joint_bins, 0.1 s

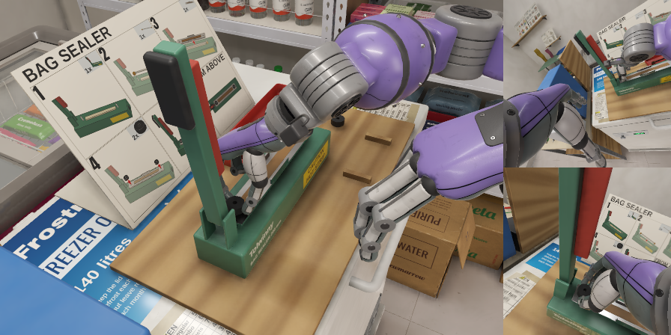R joints 128 26 -83 78 59 -77 80, 696 -75 107, 9 23 -97, 93 -37 0, 20, tips 15 29 125, 23 64 125, 6 62 125, -11 44 55. L joints 138 35 -56 111 78 -115 67, 481 105 274, 0 0 -100, -100 0 0, 96, tips 15 12 123, 21 -106 124, 4 -106 125, -13 -107 122. Torso joints 304. Camera 587 360 556, 14 -74 -66, -99 -14 -6

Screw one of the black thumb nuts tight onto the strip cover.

128 127 128 127 128 128 128 11 128 126 128 128 130 128 128 129 128 128 128 128 128 128 128 128 128 128 128 255 128 128 128 128 128 128 128 128 128 128 128 128 128
